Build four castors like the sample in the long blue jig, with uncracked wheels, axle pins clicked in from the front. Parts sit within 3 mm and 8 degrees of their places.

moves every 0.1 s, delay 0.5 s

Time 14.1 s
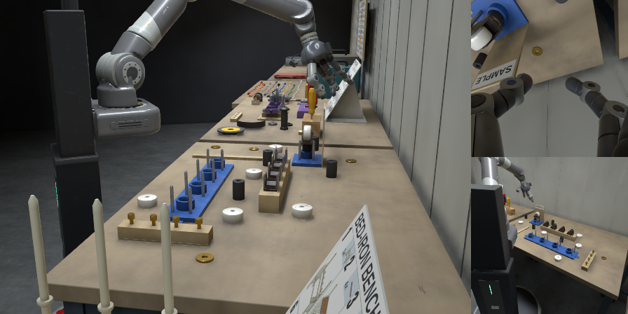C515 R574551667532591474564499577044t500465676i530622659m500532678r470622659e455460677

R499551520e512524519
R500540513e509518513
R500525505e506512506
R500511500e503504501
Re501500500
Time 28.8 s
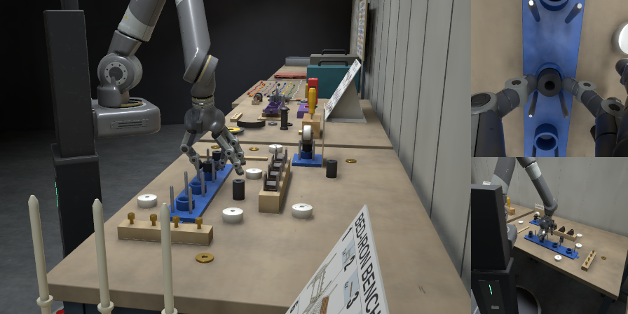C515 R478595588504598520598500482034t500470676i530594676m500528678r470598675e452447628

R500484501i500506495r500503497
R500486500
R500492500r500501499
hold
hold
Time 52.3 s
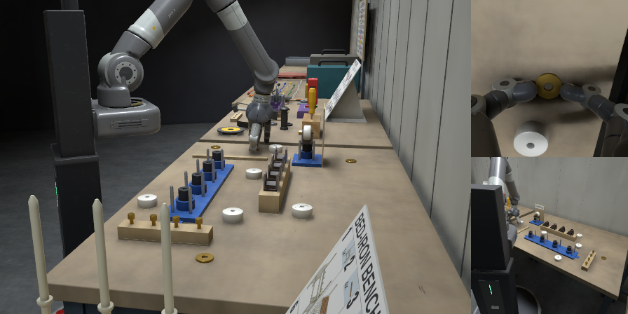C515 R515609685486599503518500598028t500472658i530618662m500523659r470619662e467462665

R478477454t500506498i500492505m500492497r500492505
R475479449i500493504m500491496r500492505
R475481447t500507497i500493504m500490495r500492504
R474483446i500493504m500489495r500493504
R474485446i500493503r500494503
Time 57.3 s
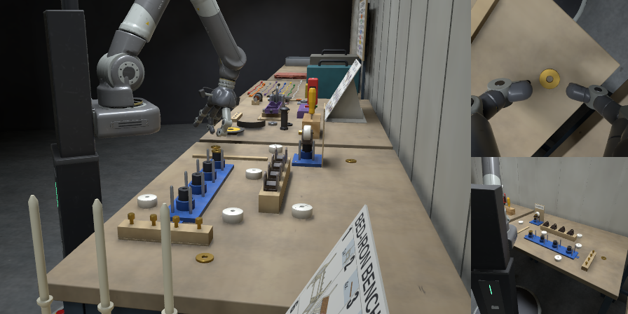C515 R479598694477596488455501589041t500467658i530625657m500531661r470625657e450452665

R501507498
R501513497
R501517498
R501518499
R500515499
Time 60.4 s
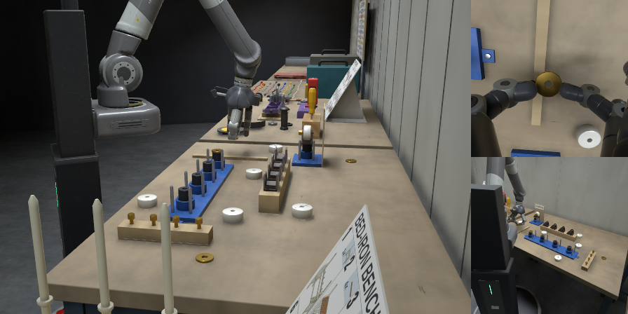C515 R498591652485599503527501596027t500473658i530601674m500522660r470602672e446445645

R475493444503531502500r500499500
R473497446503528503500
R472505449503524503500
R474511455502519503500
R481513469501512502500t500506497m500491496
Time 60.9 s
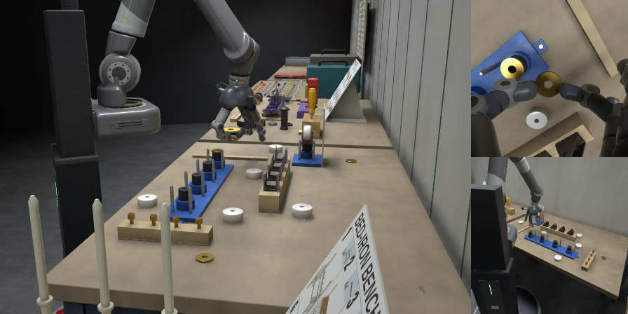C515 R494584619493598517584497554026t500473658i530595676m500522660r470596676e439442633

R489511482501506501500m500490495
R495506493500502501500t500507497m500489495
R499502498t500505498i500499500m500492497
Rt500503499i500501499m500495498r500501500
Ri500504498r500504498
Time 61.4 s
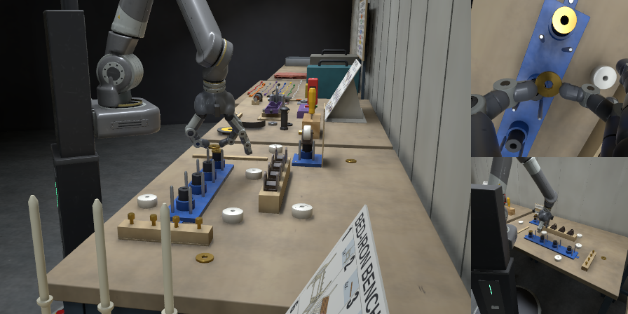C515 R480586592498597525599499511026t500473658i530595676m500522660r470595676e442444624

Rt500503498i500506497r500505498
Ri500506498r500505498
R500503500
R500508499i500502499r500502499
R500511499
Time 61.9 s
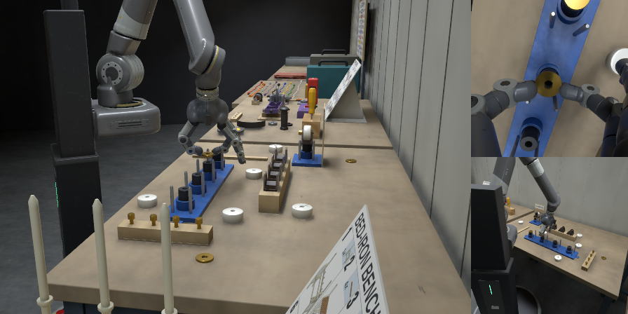C515 R478588589498597526600500508026t500473658i530595676m500522661r470595676e444445622

R500510499
R500507500t500502499m500497499
R500504500t500500501m500499500
Rt500498500m500502500r500499500
Rt500497500m500503500
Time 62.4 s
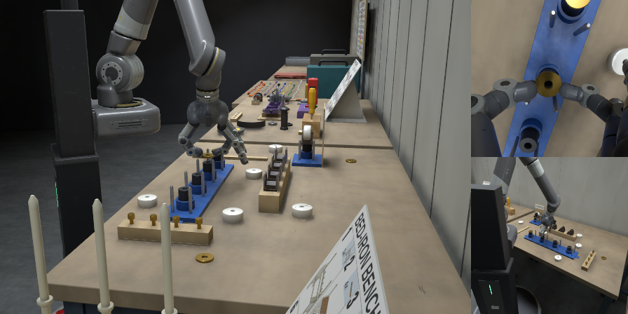C515 R479590588498597526600500508027t500473658i530601673m500522661r470601673e447446621

Rt500495499m500505500
Rt500495500i500506497m500507500r500507496
Rt500497500i500513492m500505500r500513492
Rt500499500i500516490r500515491
Ri500515489r500513491
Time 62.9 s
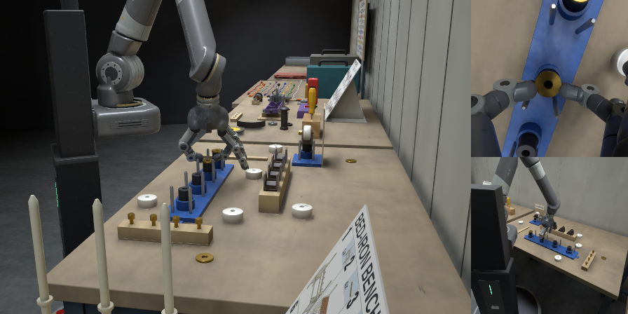C515 R479593588498597526600500508028t500472658i530602673m500523660r470601673e449447620

R500494500i500510492r500511492
R501484500r500508493
R511474505499502500500t500499500i500505496m500502499
R527469513499506502500
R541470521498509503500m500501500r500502499
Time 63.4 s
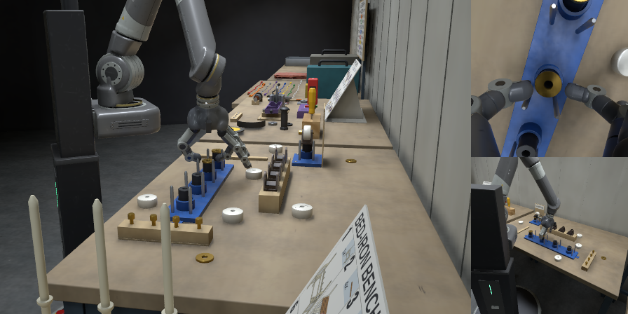C515 R479593588498597526600500508039t500467658i530617664m500530661r470614665e449447620

R550473524497512503500
R553476526497515503500
R555479526497517503500e515505518
R555481526497518504500
R555481527497519503500
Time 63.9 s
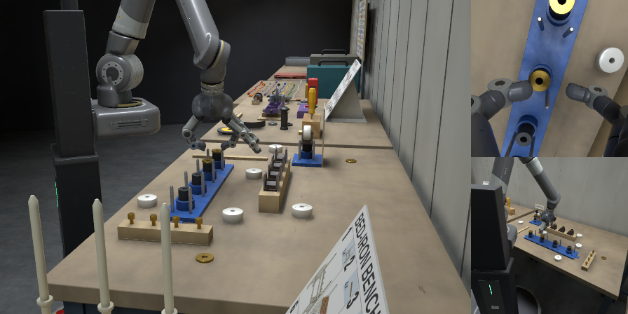C515 R486581592498597524600501501041t500467658i530624658m500531660r470624657e441443627

R555481527496519502500
R554482526496520502500
R554482526496521502500
R555482526496521502500
R555481526496520501500
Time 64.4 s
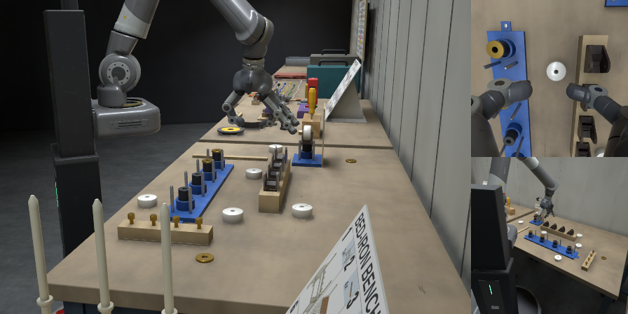C515 R516569606498598518595508470042t500467658i530625657m500531660r470625657e448446637

R555481526496520501500
R555486526496519500500
R556494527496519500500e536536519
R555502526496518500500e538543516
R552509524497515499500
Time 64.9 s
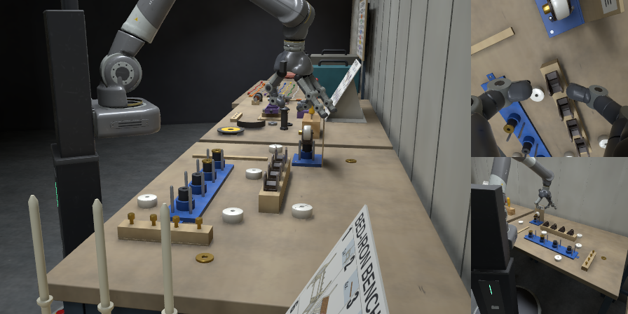C515 R546559621498599510576508435042t500466658i530625657m500531660r470625657e463455648

R546517520498513499500
R537534516499510499500
R528551512499507498500
R520559508499504498500
R514560505500502498500
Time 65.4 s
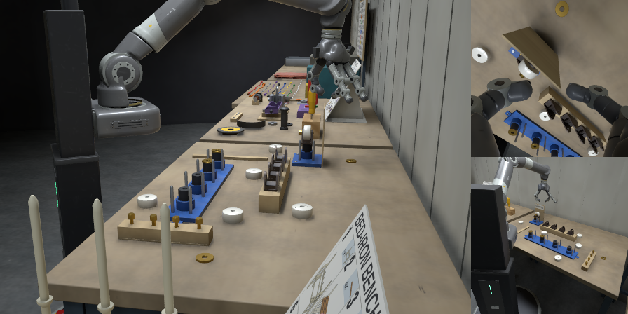C515 R576554636498600502548503412042t500466658i530625657m500531660r470625657e483476656

R509559501
R506553499500501499500
R503539499
R501523499
R500509498
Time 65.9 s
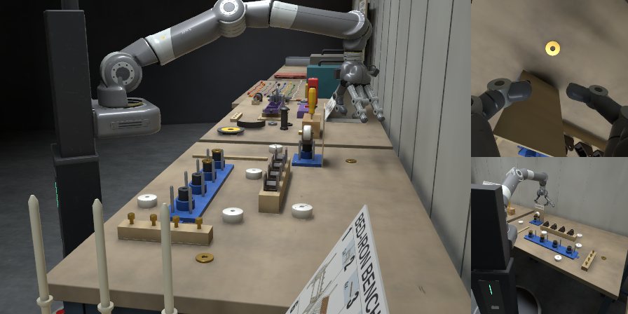C515 R592578644499600500535500406042t500466658i530625657m500531660r470625657e496499657

R500503499
hold
hold
R499506497
R498513495
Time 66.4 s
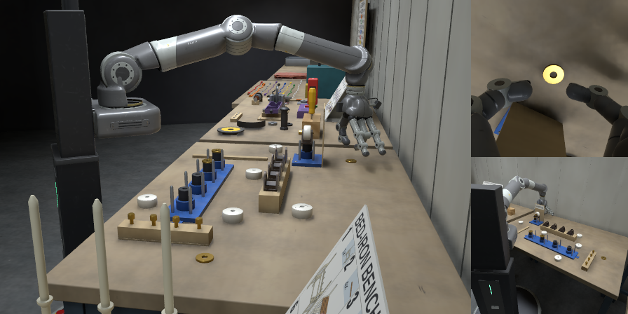C515 R594599645499600500534500406042t500466658i530625657m500531660r470625657e499508657

R499518495
R500518498
R500514499
R500510499t500505500m500496500
R500506500t500506500m500495500
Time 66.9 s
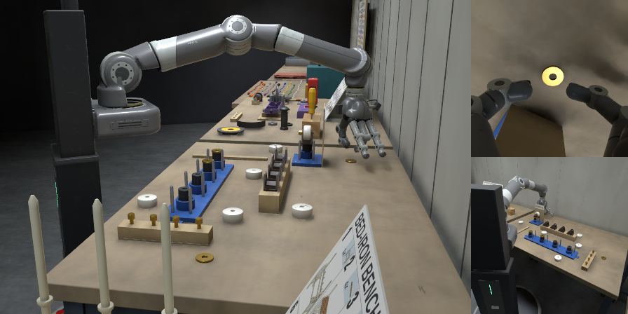C515 R594601644500600500534500406042t500466658i530625657m500531660r470625657e500508657

R500502500m500495500
Rt500504500m500495500
Rm500495500
Rt500502500m500499500
Rt500499499i500499501m500497499
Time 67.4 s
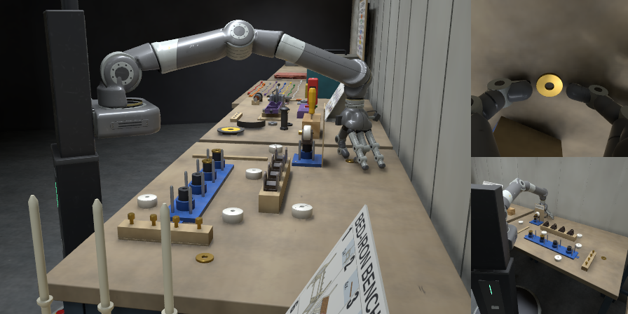C515 R594609643499600500534500406038t500468658i530625657m500530660r470625657e501512656

Rt500501499i500496503m500495498r500497503
Ri500495505r500495505
R500500500t500503499i500494505m500495498r500494505
R500495500i500493506r500495504
R499488500m500496499
R499477500t500504499i500497502m500495499r500500499
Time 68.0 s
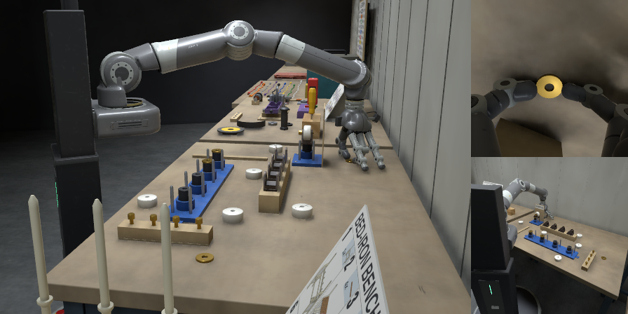C515 R594609643500600500534500406030t500472658i530624657m500525660r470625657e500512656

R498466499t500504498m500494498r500501499
R495452497t500505498i500499500m500493498r500501500e490473502
R491443494501499500500t500506498i500494504m500492497r500501500e488468503
R487439491500498500500i500492505m500491496r500499500e485464501
R483440488500498501500t500507497i500492505m500490496r500497502
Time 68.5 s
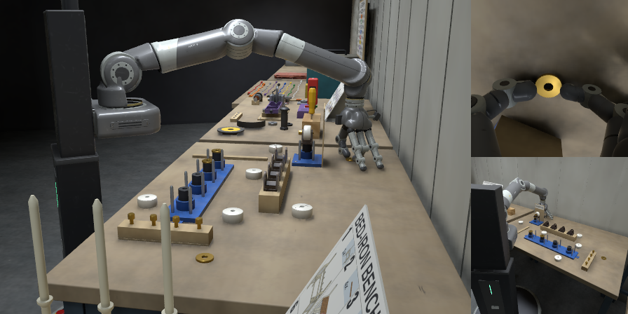C515 R594605643500600500534500406028t500472658i530615665m500523660r470614666e500508657

R479442486500497501500i500492505r500497502
R475446483500496501500i500492505r500500499
R467454478500495501500
R459465472500494501500
R453483468500492501500m500489495r500504498
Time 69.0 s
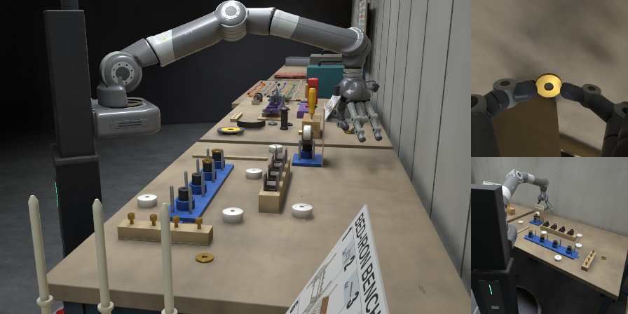C515 R589577640501600500535500406028t500473658i530608669m500523660r470611669e492490657

R449498466499491502500
R448509465499490502500
R448514465500489501500
R449516465500489501500r500499500e475479489
R449517466499490501500
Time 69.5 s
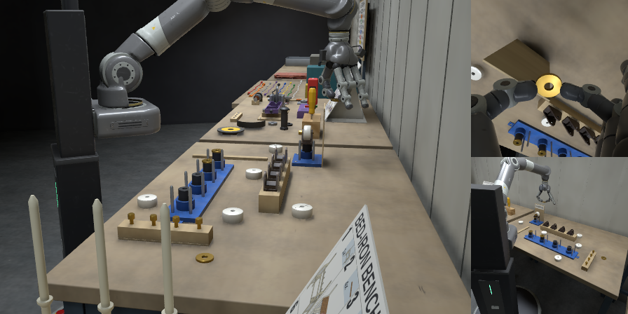C515 R572553628501600501544500410027t500473658i530599675m500523661r470603673e475467654

R450517467499490501500r500497501
R450516466500489501500r500495503
R450516465500489501500r500494503
R450516466499489501500r500494503
R449516467499490501500
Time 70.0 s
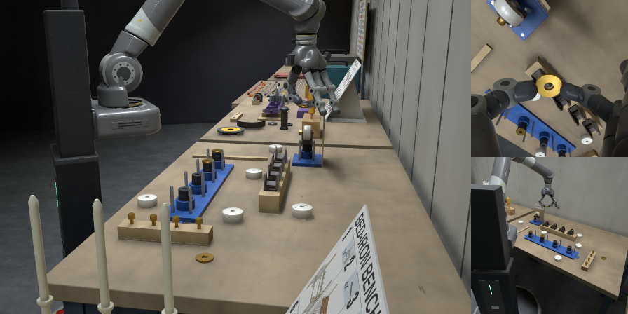C515 R544559608501600500561500421027t500473658i530599675m500523661r470606671e460453648

R449516467500490500500r500496502
R450516466500490500500
R451516466500491501500
R451517467500492501500
R451519467499492501500
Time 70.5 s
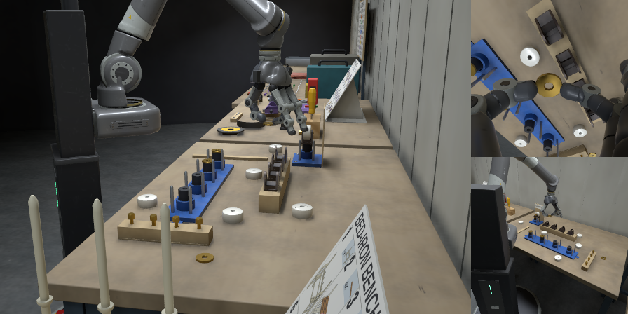C515 R517569590500600500576500435027t500473658i530599675m500523661r470599674e448446638

R453520469499493500500
R458521472499494500500
R471519480
R485515489500499501500
R494508497500499501500
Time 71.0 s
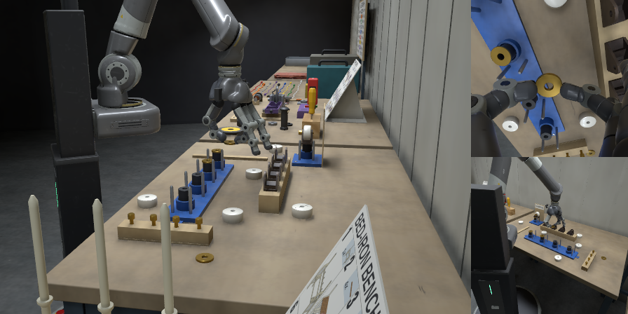C515 R489578571500600501587500450027t500473658i530599675m500523661r470596676e443444627

hold
hold
hold
hold
hold
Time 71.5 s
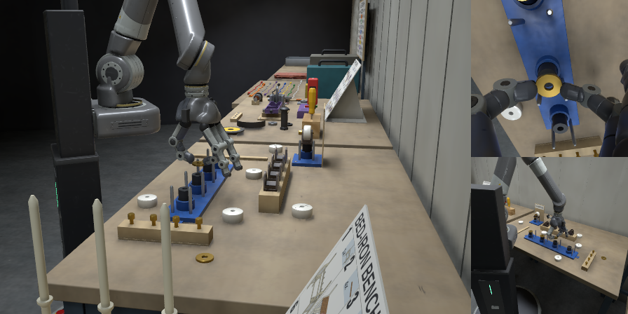C515 R473588559500600501590500457027t500473658i530599675m500523661r470596676e446446620

R500505500
R500511499
R500512499
R500509500t500505498m500492497r500499500
R499505501t500502499m500497499
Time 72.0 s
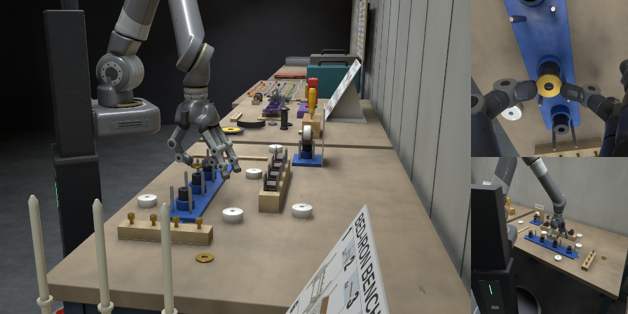C515 R473588560500600500590500457027t500473658i530599675m500523661r470596676e446446620

Rt500499500m500501500r500501500
Rt500498500m500502500r500501500
Rt500496500m500504500
Rt500495500m500505500
Ri500512492m500505500r500514492
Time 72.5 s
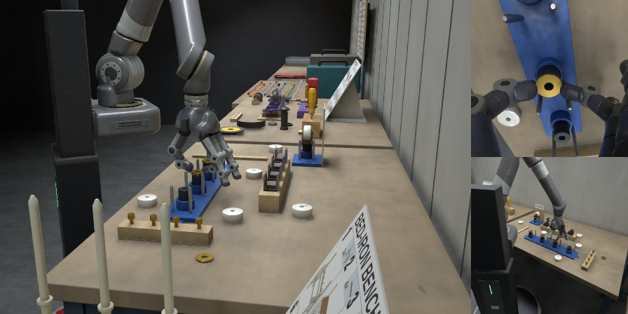C515 R473593559500600500590500457028t500473658i530599675m500524661r470595676e450448618

Ri500515491r500520487
Rt500499500i500516489r500520487
R500499500i500514489r500515489
R500490499i500511491r500510493
R501480495500499500500t500499500m500501499r500506495
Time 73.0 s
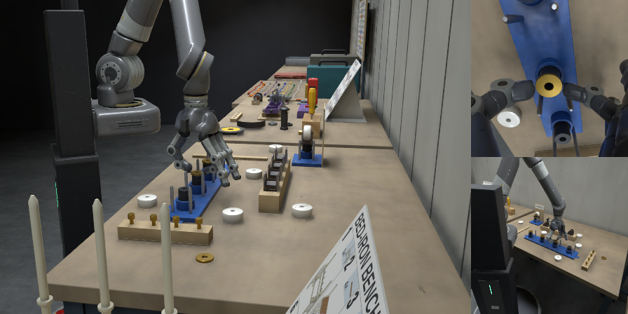C515 R473593559500600500590500457037t500469658i530601674m500529661r470599675e450448618

R502476480500495500500i500504497
R503479462500489500500t500499500r500501499e504504490
R505488447500484500500m500501500r500503497
R506496440500480500500
R506500438500477500500
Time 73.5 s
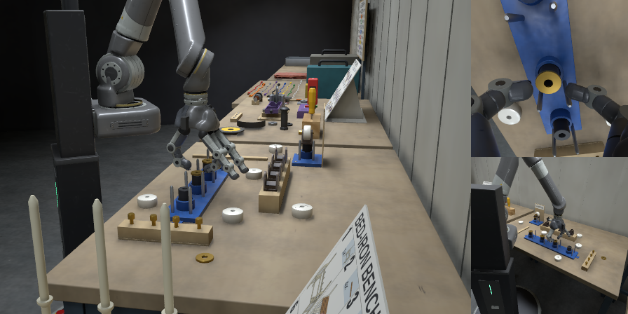C515 R473589558500600500591500458040t500467658i530623658m500530660r470624658e447446619

R506501438500475500500
R505505439499474500500
R505510440499474499500
R505512440499474499500
R506513440499474499500
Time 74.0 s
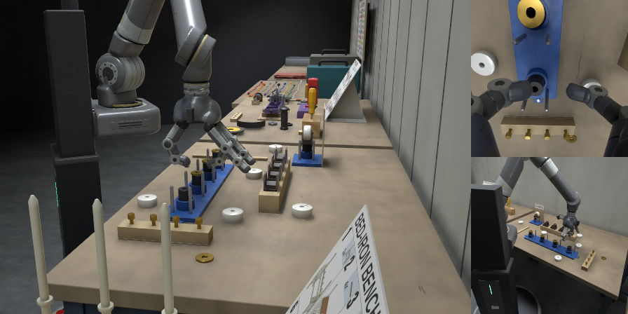C515 R476583531500600501599500489041t500467658i530625657m500531660r470622659e453453605

R506514440499475499500
R506515441499478499500
R505518444499481499500
R505519451498485499500
R504518466498490499500
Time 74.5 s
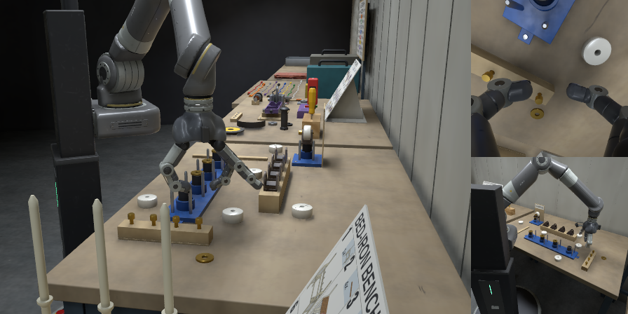C515 R480588497499600501592500538041t500467658i530625657m500531660r470622659e456470580

R503515482
R502508493499499500500
hold
hold
R500499501499500499500
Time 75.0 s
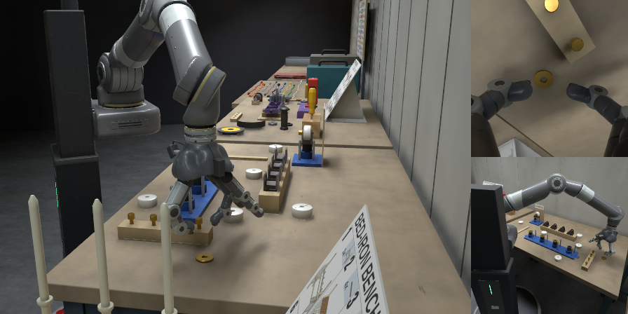C515 R482597470500600501575499566041t500467658i530625657m500531660r470622659e454495558

hold
R500500500
R500501500
R501507500
R501513500
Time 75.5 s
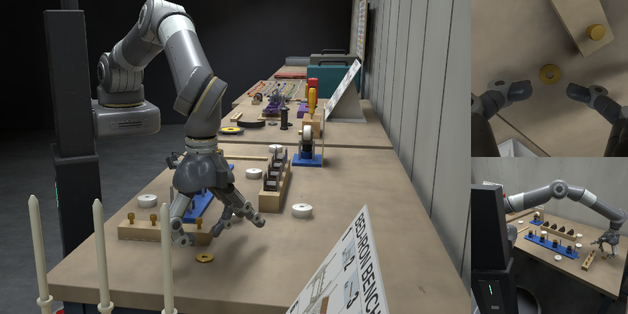C515 R483599468500600500574500567041t500467658i530625657m500531660r470622659e454497557

R501517500
R501517500
R500515500
R500511500t500505500m500496500r500502498
R500505500t500506500m500495500
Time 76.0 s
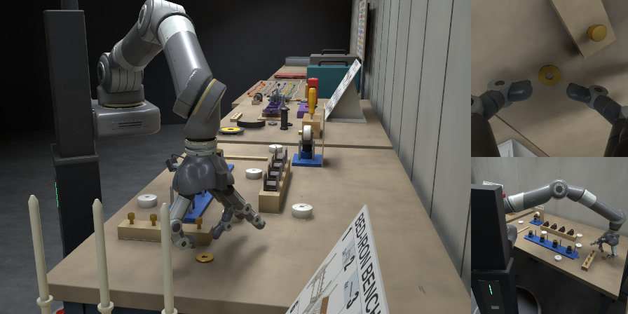C515 R483602468500600500574500567041t500467658i530625657m500531660r470622659e454499556

Rm500495500
R500500501t500504500m500495500r500503497
Rm500495500
Rt500497500m500499500
Rt500500499m500497499r500503497
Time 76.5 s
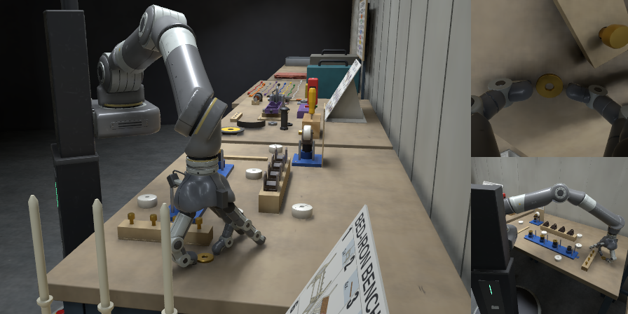C515 R483609468500600500575500567035t500470658i530625657m500529660r470622660e454502555

R500501500t500501499i500497503m500496498r500500499
Rt500503499i500495504m500495498r500499501
R500499500i500494505r500498501
R500495500t500503499i500495504r500499501
R499490501t500503499i500494505m500496499r500498501e504495504
R498480506500501501500t500504499i500494504m500495499r500495503e504485509
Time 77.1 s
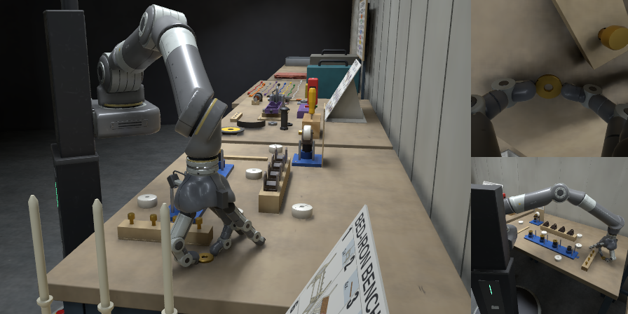C515 R483609468500600500574500567030t500471658i530624658m500524660r470620661e455502555

R497472513500503500500i500495503m500494498r500495503
R494465526500506500500t500505498i500496503m500493497r500492505
R491463538500510500500t500506498i500492505m500492497r500492505
R489468548500514501500i500492505m500491496r500492505
R487477554501517501500t500507497m500490496r500492505
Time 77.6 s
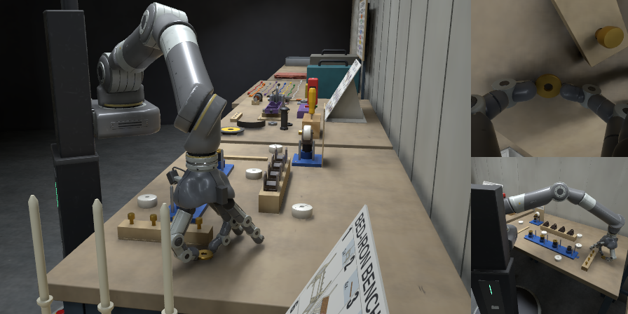C515 R483605469500600500575500566028t500472658i530615665m500523660r470616664e455499557

R487483557501519501500i500494503r500492504
R486486558501521501500i500493503r500492504
R486487558501520500500i500493503r500494503e495467544
R486489557501519500500i500494503r500496502
R487498554502516501500
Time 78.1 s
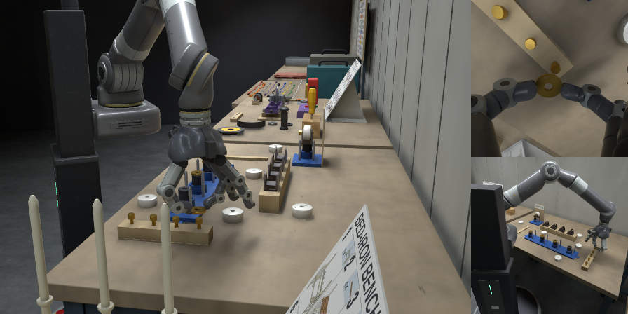C515 R478588491501600499587500549028t500472658i530605671m500523660r470604671e454472575

R489508548502513501500
R493514530501508501500
R497515514501503501500
R499510504
hold
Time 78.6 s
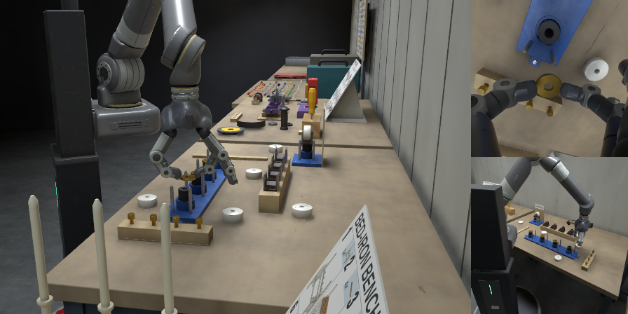C515 R470582522501600499599499515028t500472658i530596676m500523660r470596676e449454599

hold
hold
R500505500
R499511501
R499512501
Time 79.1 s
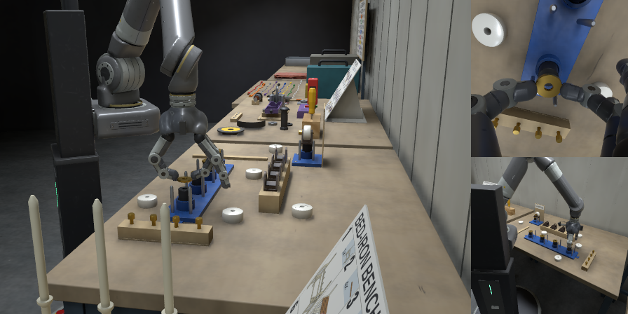C515 R468588530500600500600500508028t500472658i530595676m500523660r470596676e450453601

R500509500t500505498m500492497
R500505500t500502499m500497499
R500502500t500499500m500501500
Rt500498500m500502500
Rt500496500m500504500
